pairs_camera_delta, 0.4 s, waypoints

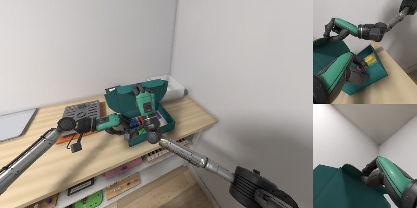R -95 -68 473, -42 -63 66, 5 -74 -67, 0, tips 14 40 123, 22 52 126, 4 52 123, -10 43 56, -22 42 51. L -151 133 506, 40 58 71, -79 61 -4, 8, tips 15 -36 124, 24 -58 125, 6 -58 125, -10 -43 56, -22 -42 51. Base. Head -6 30. Camera 480, 1 -79 -61

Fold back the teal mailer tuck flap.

R: position x=+0 y=+15 z=+13 rotation rx=-2.7 ry=+0.7 rz=-1.0 thumb thumb_x=+0 thumb_y=-1 thumb_z=+0 index index_x=+0 index_y=+1 index_z=+0 middle middle_x=+0 middle_y=+1 middle_z=+0 ring ring_x=+0 ring_y=+0 ring_z=+0 little little_x=+0 little_y=+0 little_z=+0 | L: position x=+0 y=+0 z=+0 rotation rx=+0.0 ry=+0.1 rz=-0.1 grip=-8 thumb thumb_x=+1 thumb_y=-9 thumb_z=-3 index index_x=-1 index_y=+4 index_z=-1 middle middle_x=+0 middle_y=+6 middle_z=-3 ring ring_x=+0 ring_y=+0 ring_z=+0 little little_x=+0 little_y=+0 little_z=+0 | base forward=+0 left=+0 turn_left=+0.0 | head pan=+0.1 tilt=+0.0
